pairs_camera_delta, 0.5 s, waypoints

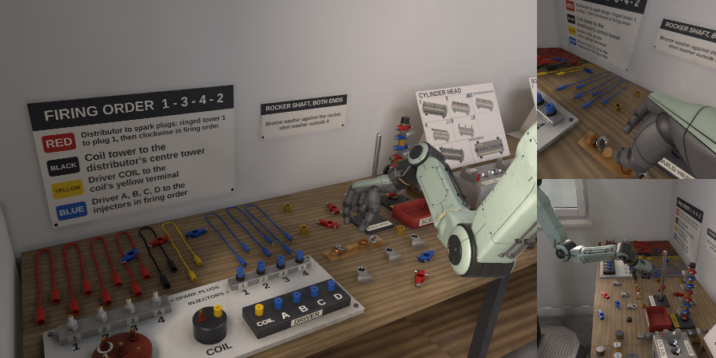R 243 123 1241, -28 94 19, -63 -33 70, 18, tips 19 30 149, 20 82 150, 8 53 89, -13 48 80. Base. Camera 1501, 2 -91 -41

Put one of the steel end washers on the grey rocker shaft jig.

position x=-18 y=+8 z=+6 rotation rx=+0.1 ry=-11.9 rz=-5.4 grip=+7 thumb thumb_x=+0 thumb_y=-4 thumb_z=+0 index index_x=-1 index_y=+4 index_z=+0 middle middle_x=+0 middle_y=+0 middle_z=+0 ring ring_x=+0 ring_y=+0 ring_z=+0
